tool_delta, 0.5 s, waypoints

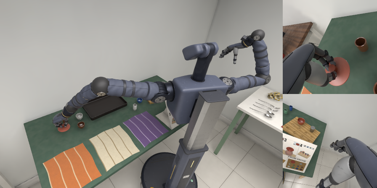R 659 438 1076, -11 99 -9, -47 3 88, 96, tips 15 -12 123, 21 106 124, 4 106 125, -13 107 122, -28 104 102. L -482 861 748, 0 100 -1, 100 0 -4, 9, tips 15 -32 124, 24 -59 125, 6 -53 125, -10 -42 56, -21 -41 51. Base. Camera 1760, 4 59 80, 100 -7 0

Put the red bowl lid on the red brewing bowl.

R499500500t500500500i500500500 L562566438499501519491t501488496i499507498m500505497r500499499l500499499 B500500500
